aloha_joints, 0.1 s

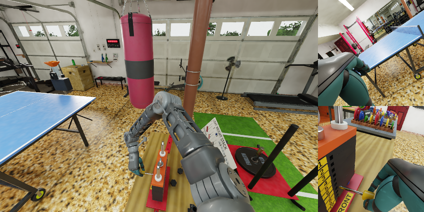R joints -51 117 -7 86 -16 68 67, 302 -494 106, -39 4 -92, 9 100 0, 6, tips 15 32 124, 15 62 125, 7 45 63, -10 43 56. L joints -10 76 18 137 44 -61 48, 499 341 366, 39 -1 -92, -92 0 -39, 96, tips 15 12 123, 21 -106 124, 4 -106 125, -13 -107 122. Torso joints 373. Base. Head -85 30. Camera 168 -90 803, 7 -86 -50, -100 -9 0
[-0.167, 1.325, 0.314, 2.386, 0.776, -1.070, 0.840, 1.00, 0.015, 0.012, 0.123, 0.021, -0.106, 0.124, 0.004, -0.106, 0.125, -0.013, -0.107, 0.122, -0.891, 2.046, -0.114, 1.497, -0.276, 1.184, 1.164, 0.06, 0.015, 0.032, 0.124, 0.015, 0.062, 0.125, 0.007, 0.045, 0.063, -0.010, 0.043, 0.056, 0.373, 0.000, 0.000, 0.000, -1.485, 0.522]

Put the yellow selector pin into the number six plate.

[-0.168, 1.324, 0.314, 2.386, 0.776, -1.070, 0.840, 1.00, 0.015, 0.012, 0.123, 0.021, -0.106, 0.124, 0.004, -0.106, 0.125, -0.013, -0.107, 0.122, -0.905, 2.044, -0.112, 1.488, -0.265, 1.198, 1.176, 0.00, 0.016, 0.050, 0.118, 0.018, 0.045, 0.119, 0.007, 0.045, 0.063, -0.010, 0.042, 0.056, 0.373, 0.000, 0.000, 0.000, -1.482, 0.524]
